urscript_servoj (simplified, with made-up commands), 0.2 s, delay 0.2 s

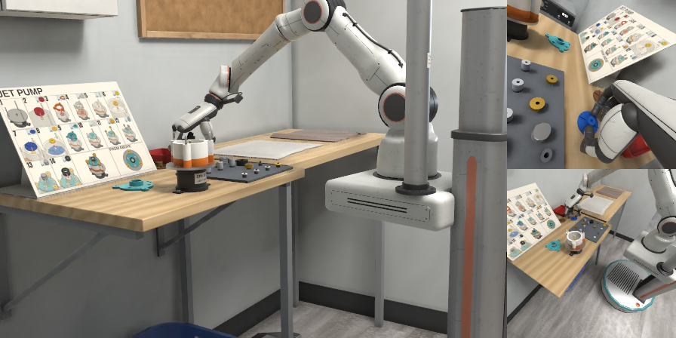R joints -3 40 81 31 61 -111, 715 178 856, 0 3 -100, 34 94 3, 14, tips 24 41 155, 24 92 157, 9 62 106, -14 57 94, -30 55 84. Torso joints 462. Base. Camera -777 1357 1174, 71 -68 -18, -70 -72 -2
servoj([-0.0609, 0.7027, 1.4204, 0.5332, 1.0565, -1.9317])
rq_move(228)
set_thumb([0.024, 0.041, 0.155])
set_index([0.024, 0.092, 0.157])
set_middle([0.009, 0.062, 0.106])
set_ring([-0.014, 0.057, 0.094])
set_little([-0.030, 0.055, 0.084])
set_torso([0.462])
set_base([0.000, 0.000, 0.0000])

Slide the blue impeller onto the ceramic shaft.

servoj([-0.0623, 0.7050, 1.4225, 0.5387, 1.0509, -1.9337])
rq_move(232)
set_thumb([0.024, 0.044, 0.155])
set_index([0.024, 0.091, 0.157])
set_middle([0.009, 0.062, 0.105])
set_base([0.000, 0.000, -0.0001])
